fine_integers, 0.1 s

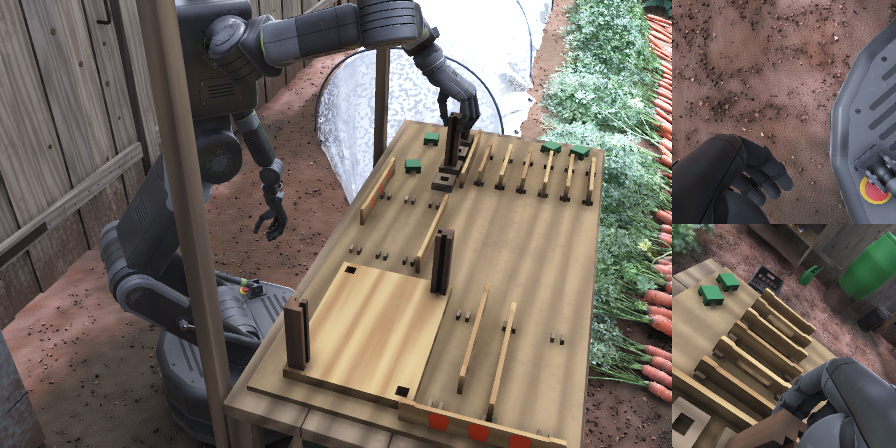R 478 -319 1001, 0 0 -100, 71 -71 0, 24, tips 15 28 125, 21 66 126, 4 67 125, -12 62 122, -27 65 109. L 171 250 411, -65 5 -76, -76 8 65, 42, tips 15 -18 125, 21 -75 125, 4 -75 125, -12 -76 122, -27 -78 109. Base. Camera -329 -1444 1672, 34 75 -57, 91 -42 -1
47834,-31862,100145,29017,12022,-58,2381,1513,2773,12451,2112,6624,12560,423,6684,12540,-1239,6203,12183,-2737,6496,10936,17070,25041,41075,17291,-19047,-6935,4169,1507,-1829,12453,2096,-7471,12518,413,-7525,12535,-1239,-7586,12168,-2732,-7769,10901,0,0,0

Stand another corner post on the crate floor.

47847,-31861,100129,29018,12023,-63,664,1612,4052,12127,2111,6009,12416,408,6350,12452,-1238,6106,12179,-2727,6315,10933,17081,25055,41060,17301,-19056,-6929,4153,1465,-1831,12396,2093,-7487,12521,410,-7520,12538,-1242,-7569,12165,-2702,-7727,10887,-6,-27,-2
